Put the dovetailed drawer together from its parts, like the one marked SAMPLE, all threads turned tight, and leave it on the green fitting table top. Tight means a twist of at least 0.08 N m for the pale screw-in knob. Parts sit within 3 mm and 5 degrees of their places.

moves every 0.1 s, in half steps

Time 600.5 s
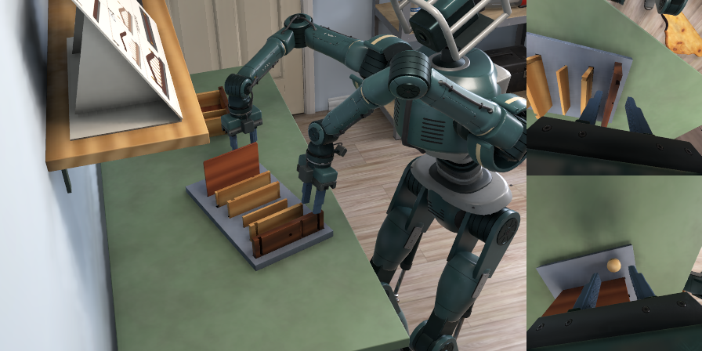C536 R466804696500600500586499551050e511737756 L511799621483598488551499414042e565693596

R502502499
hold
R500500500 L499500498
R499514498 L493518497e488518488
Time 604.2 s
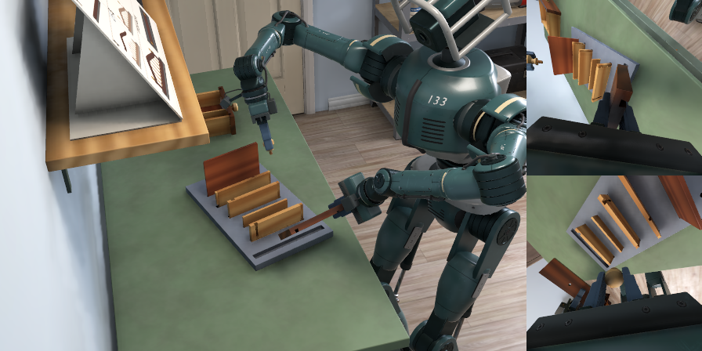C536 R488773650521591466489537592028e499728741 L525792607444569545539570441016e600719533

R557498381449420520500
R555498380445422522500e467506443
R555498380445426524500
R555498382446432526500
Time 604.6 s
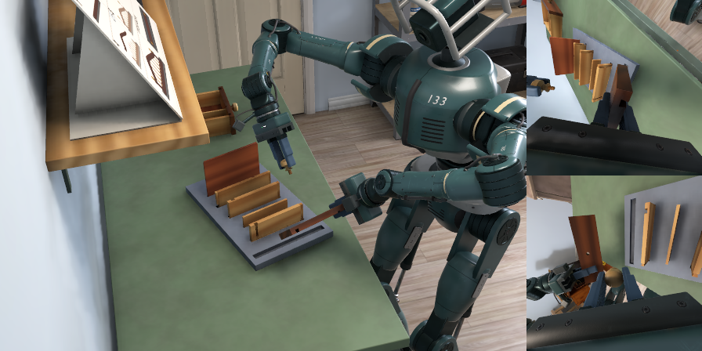C536 R500772626533580449439559552028e492729729 L525792607444569545539570441016e600718533

R551510399455448523500
R543526420470466516500
R530536442484484508500e486516450
R523536460
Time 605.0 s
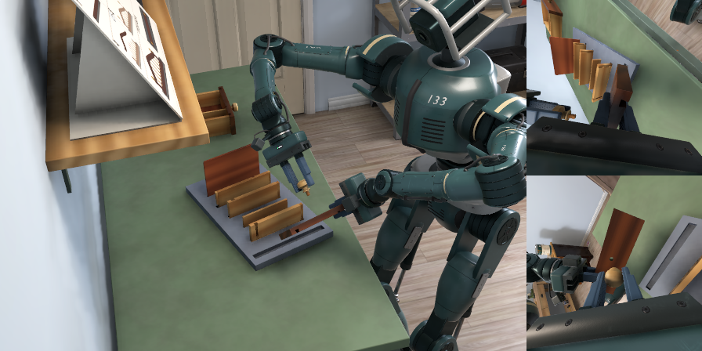C536 R509776609540571442422559519028e487734716 L525792607444569545539570441016e600719533

R514524477498500501500
hold
hold
hold
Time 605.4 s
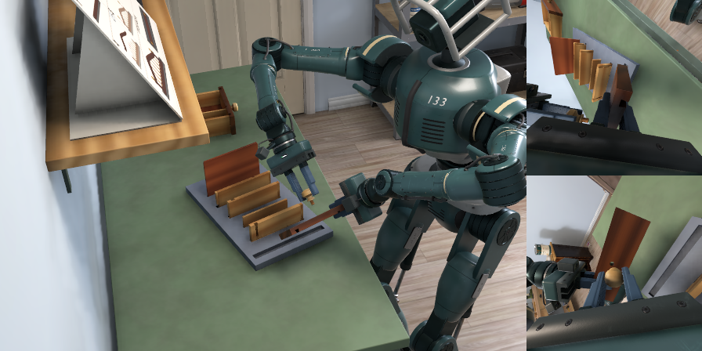C536 R511779606540571442421559518028e487735713 L525792607444569545539570441016e601718533

hold
R511512487
R519522474501500502500
R519522477501502502500
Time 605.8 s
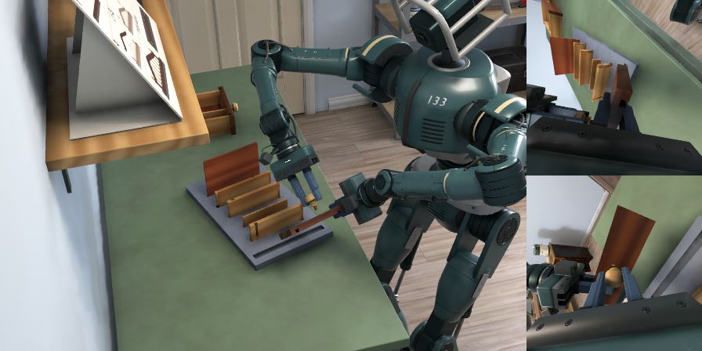C536 R514782602539571442421558518028e486735710 L525792607444569545539570441016e601718533

R512514486
R506510491
R505510492
hold
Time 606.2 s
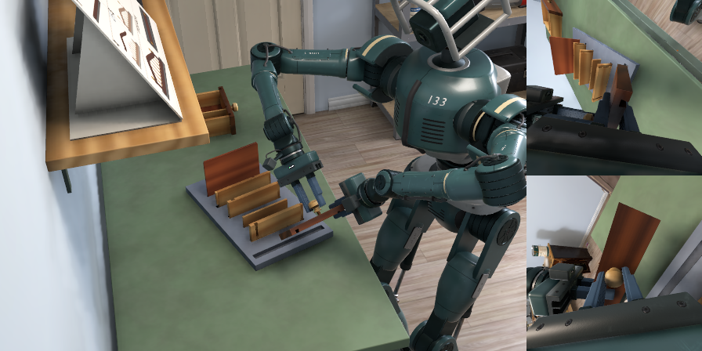C536 R515784601539571441421558519029e486736707 L525792607444570545540570441016e600718533

hold
hold
R500500500517532473500
R500500500535566446500e502472492
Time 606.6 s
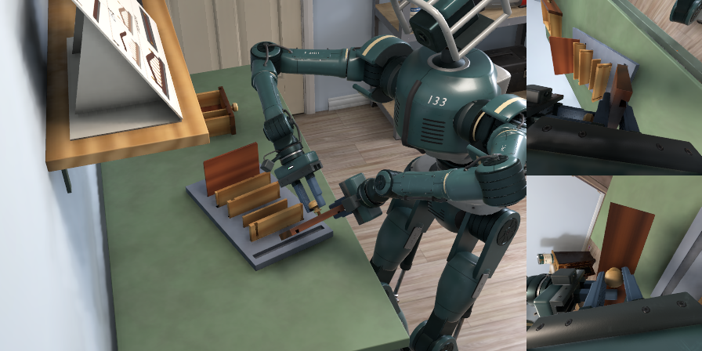C536 R515784601539571442427563528028e486735707 L525792607444570545540570441016e600718533

R500500500546582432500
R502500499546584432500
R502500499546584432500
R501500497546584432500e504466491
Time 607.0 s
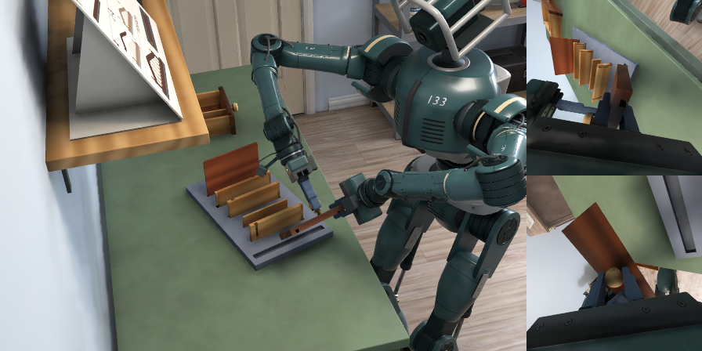C536 R515784601539572442502562578028e486729706 L525792607444569545539570441016e601718533

R501500497546584432500
R499500498546584432500
R500500500546584432500e508464486
R500500500546584432500
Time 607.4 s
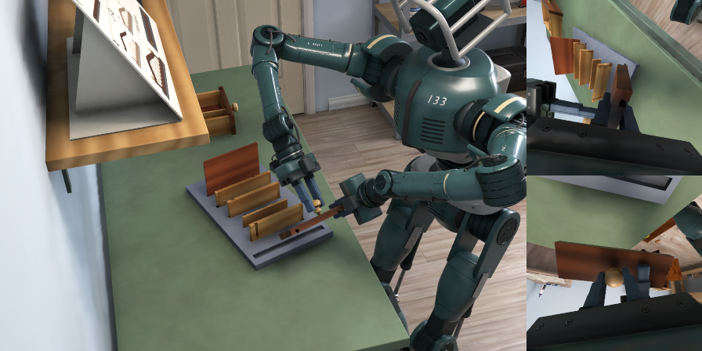C536 R515784601540571443569517570028e487722704 L525792607444569545539570441016e601719533

R502500499546584432500
R501500497546584432500e512456481
R501500497546584432500
R501500497546584432500
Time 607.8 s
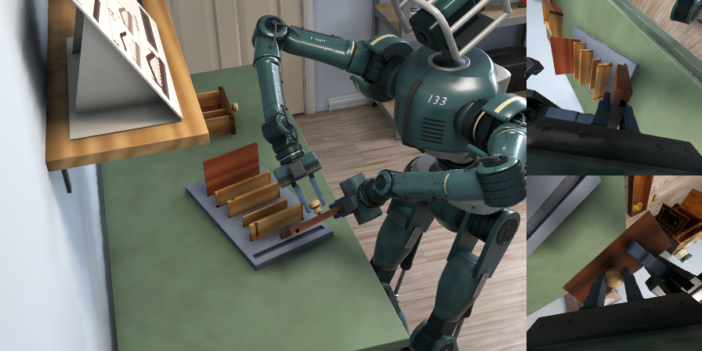C536 R515784600541571442590460515028e490714701 L525792607444569545539571441016e601719533

R502500499546584432500
R502500499546584432500
R502500499547582434500
R502500499547582434500
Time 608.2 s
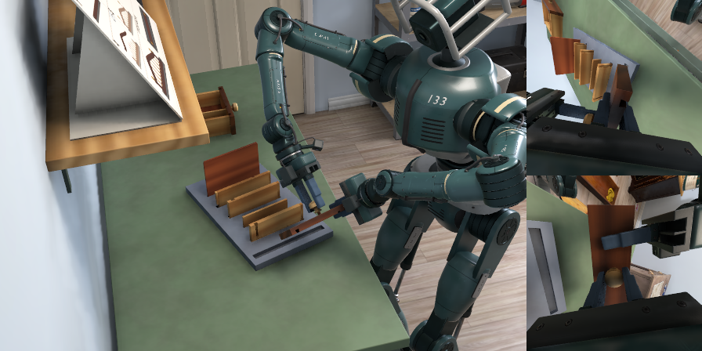C536 R515784600540570441558431457028e492707697 L525792607444569545539571441016e601719533

R502500499546582432500
R502500499547582431500e523462472
R502500499547582431500
R502498499547582431500e516476481 L500500500498500501500
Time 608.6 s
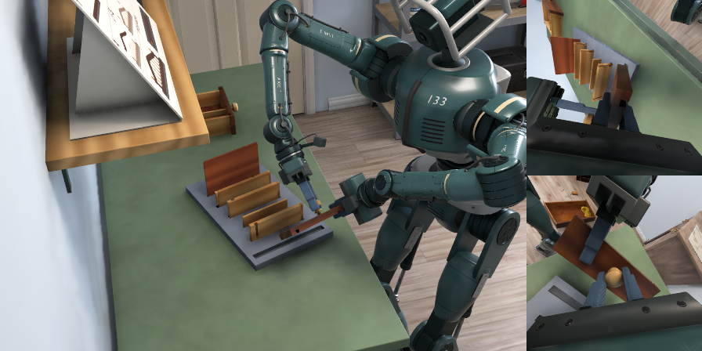C536 R515785600540570441476446419028e497700692 L525792607444569545539571441016e601719533

R502498499546582432500e508490490
R502500499546582432500e504496495
R502500499547582431500e504496495
R502500499547582431500e505492492
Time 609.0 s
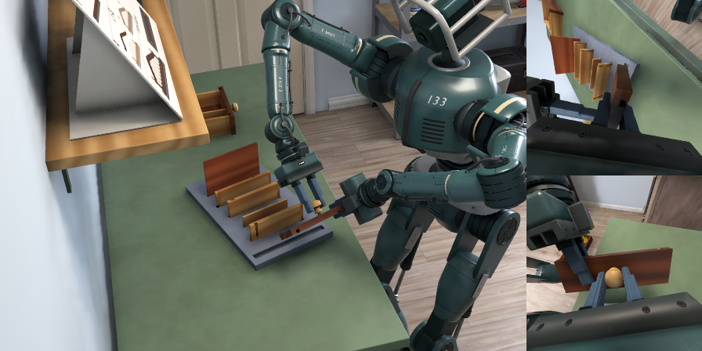C536 R515785600539571441418497443028e498698691 L525792607443569545539571441016e601719533

R502500499546582430500e505492492
R502500499544582431500e504496495
R502500499544582431500e502500499
R502500499542578435500e500500500
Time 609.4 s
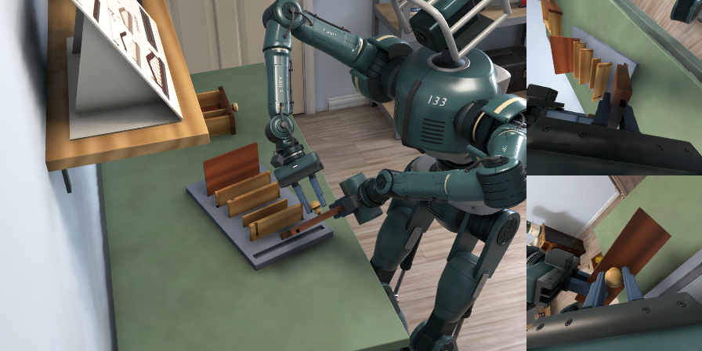C536 R515785600538571441414550505028e499697690 L525792607443569544539570441016e601719533

R502498499528550457500
hold
hold
R502500499500500500500
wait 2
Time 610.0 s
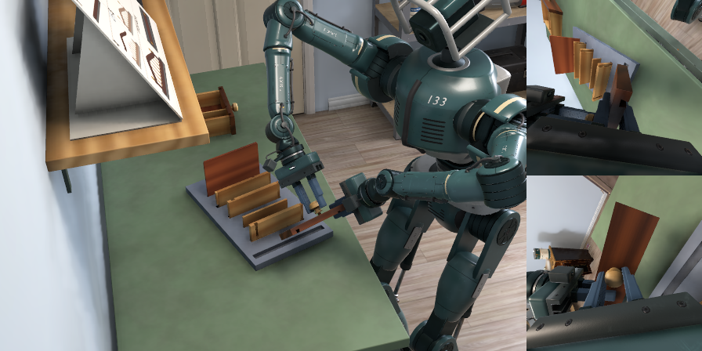C536 R515785600538572442423559522028e499696689 L525792607443569545539570441016e601719533

R500500500499500498513
hold
R500500500
hold
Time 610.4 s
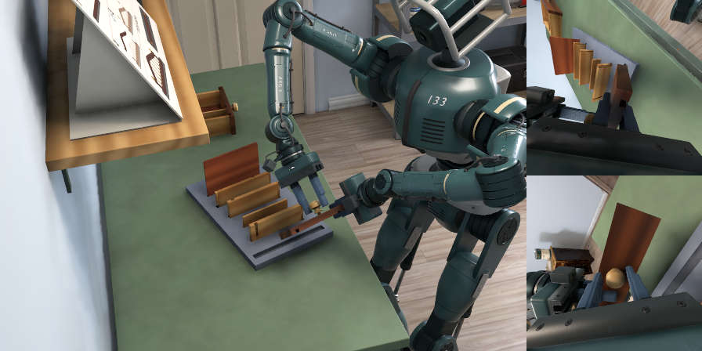C536 R515785600539571441423560522041e499696689 L525792607444569545539570441016e601719533

R500500500497494507500
R501500502482466528500e486516516
R501500502466434551500
R498500501457420564500
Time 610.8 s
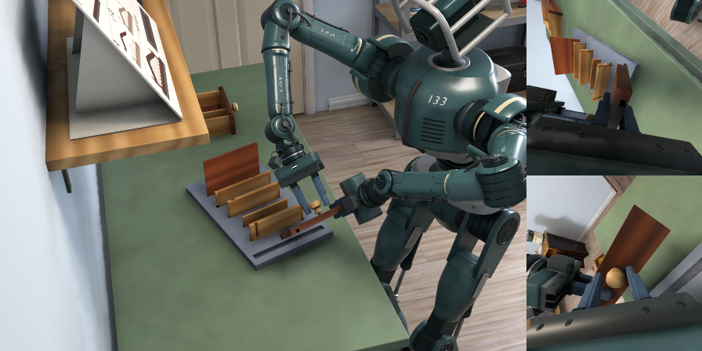C536 R516785600539571442411546496041e497699692 L525792607444569545539570441016e601719533

R498500501454416568500
R500500500453416569500
R500500500453416569500
R498500501454418568500
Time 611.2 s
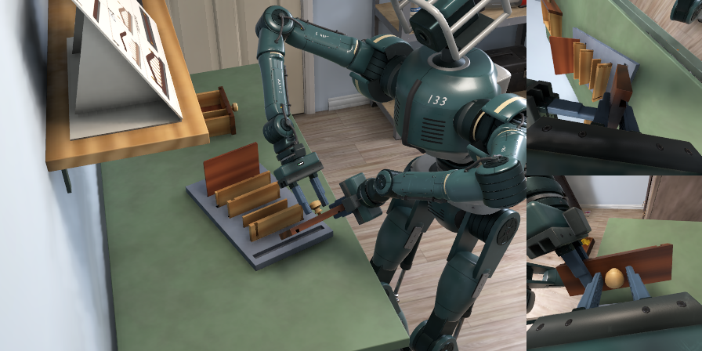C536 R516785600540571442419498442041e493706697 L525792607444569545539570441016e601719533

R498500501454420568500
R500502500454418568500
R500502500454418568500
R500500500454418568500
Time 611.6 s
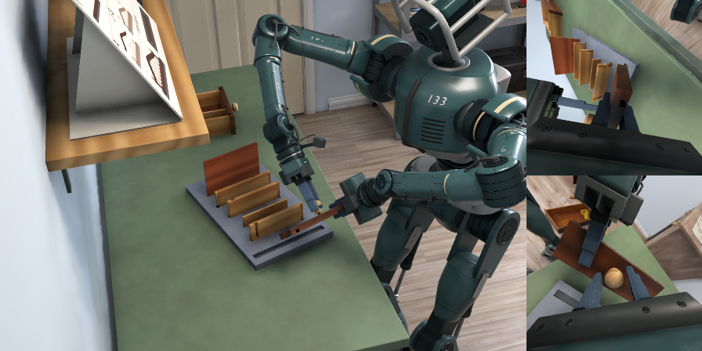C536 R515785600540571442487442420041e490714701 L525792607444569545539570441016e601719533

R500500500454418568500
R500500500454418568500
R500500500454418568500
R500500500454418568500
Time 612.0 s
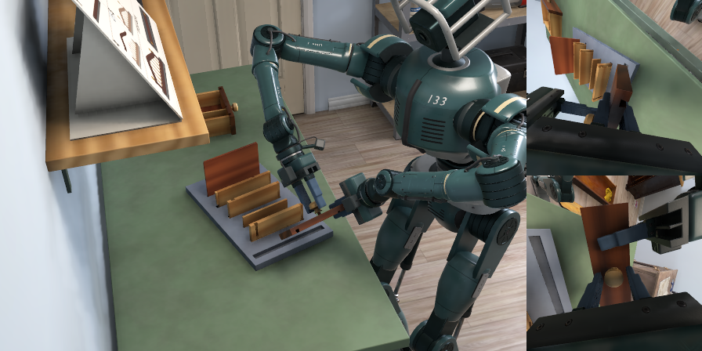C536 R515784600540571442559432457041e487722704 L525792607444569545539570441016e601719533

R500500500454418568500
R500500500454418568500
R501500502453416569500
R501502502454416568500e498528504
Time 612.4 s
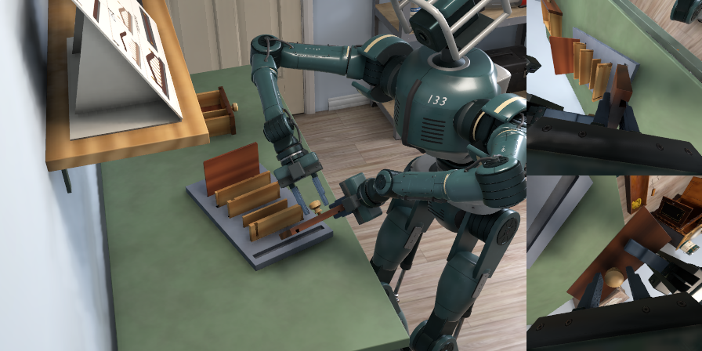C536 R515784600539571441592468522041e486731706 L525792607444569545539570441016e601719533

R500502500454416568500
R499500498454416568500
R500500500454416568500
R500500500453416569500
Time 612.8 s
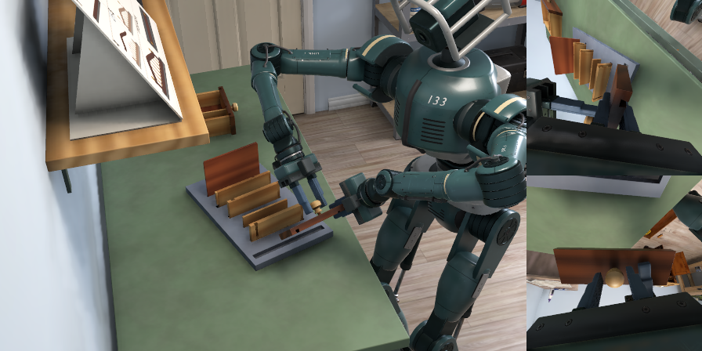C536 R515785600540571442563525574041e486737707 L525792607444569545539570441016e601719533

R500500500453416569500
R500500500454416570500e500518504
R500500500454418568500
R501500502454416568500
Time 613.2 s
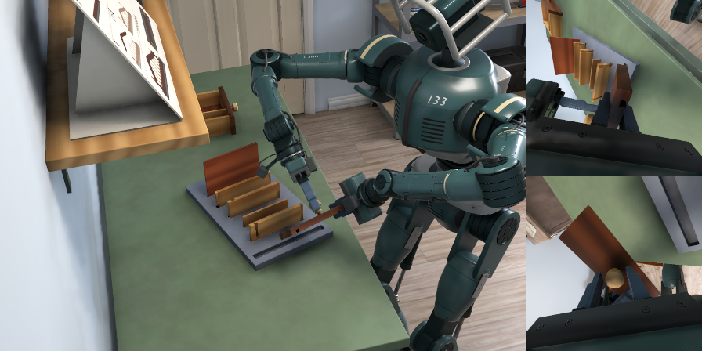C536 R515784600539571441501563578041e486741707 L525792607444569545539570441016e601719533

R500500500454418568500
R500500500454418568500e501516502
R500500500458422565500
R500500500474450542500
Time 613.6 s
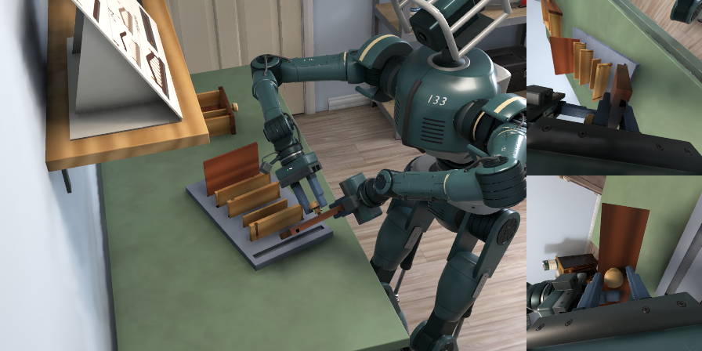C536 R515785600539571441428563528041e486745708 L525792607444569545539570441016e601719533

R502500499489480516500
hold
hold
R500500500502500499460
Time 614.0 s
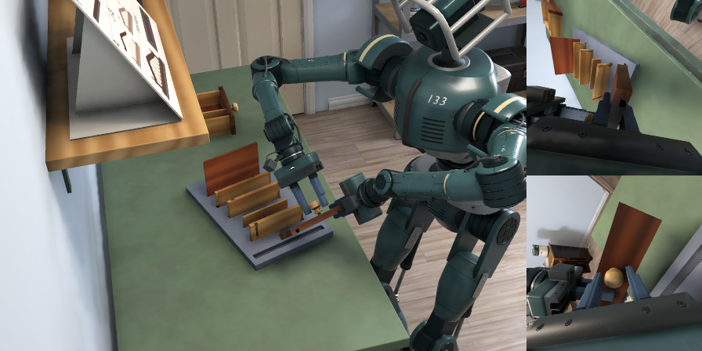C536 R515784600539571441421559518041e486746708 L525792607444569545539570441016e601719533

R500500500502500499460
R500500500500500500463
hold
R498500501502506496500
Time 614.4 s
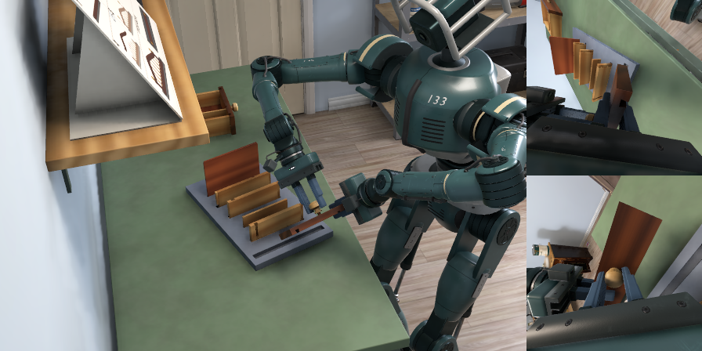C536 R515784600539571442421559518029e486746707 L525792607444569545539570441016e600719533

R500500500518534472500
R500500500534564449500e499484498
R500500500543580436500
R500500500546582432500
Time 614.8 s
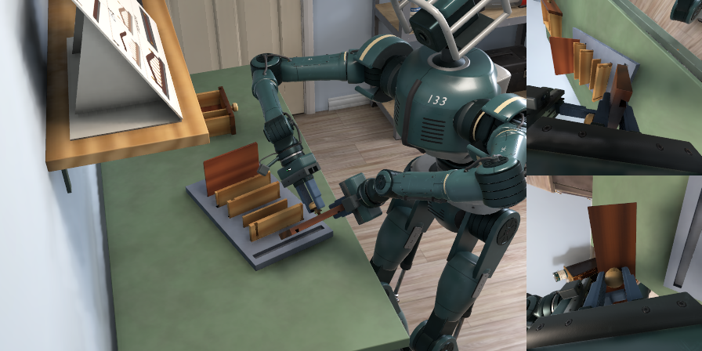C536 R515785600539571442447570549028e486744707 L525792607444569545539570440016e601719533

R500500500546584432500e499478498
R500500500546584432500
R500500500546584432500
R500502500546584432500e501474497
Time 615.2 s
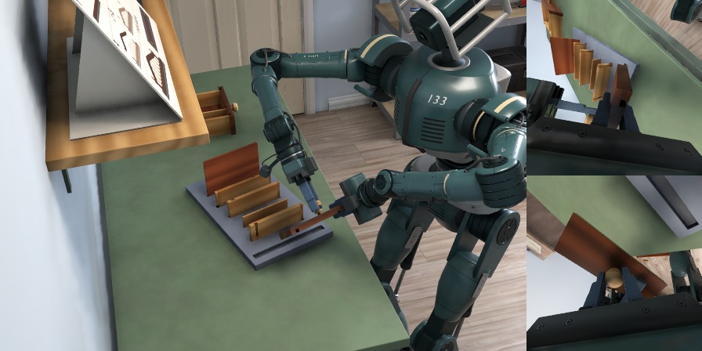C536 R516785600540571442521555581028e486740707 L525792607444569545539570441016e601719533

R499500498546584432500
R500500500546584432500
R500500500546584432500e502468492
R500500500546584432500
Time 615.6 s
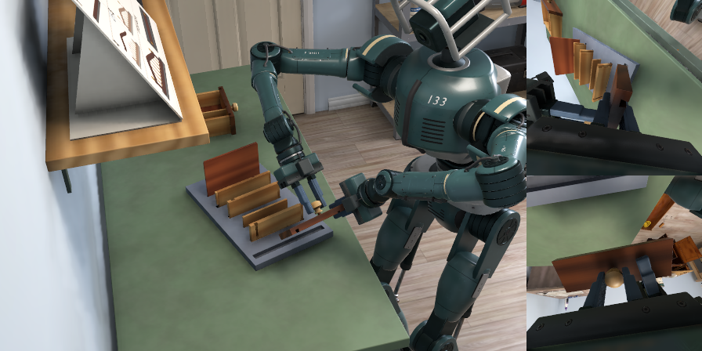C536 R516785600540571442585496553028e486734706 L525792607444569545539570441016e601719533

R499500498547584431500
R500500500547584434500
R500500500547584434500
R500500500547584434500e506460487
